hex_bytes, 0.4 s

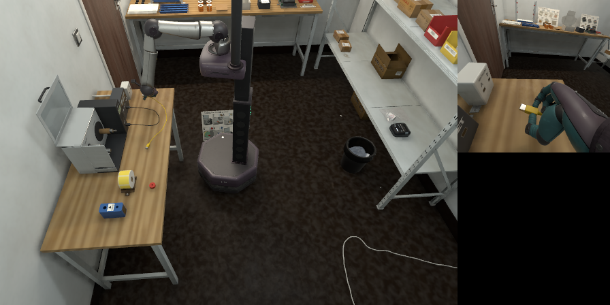R -557 1232 1494, -45 88 16, 33 0 95, 4, tips 18 31 106, 19 56 108, 6 44 66, -10 42 59, -22 41 53. Base. Camera 2115, 0 77 63, 100 0 0

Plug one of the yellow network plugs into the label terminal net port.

72776382E9C68044B8FA7800800800800800800800800800800800800800800800800800800
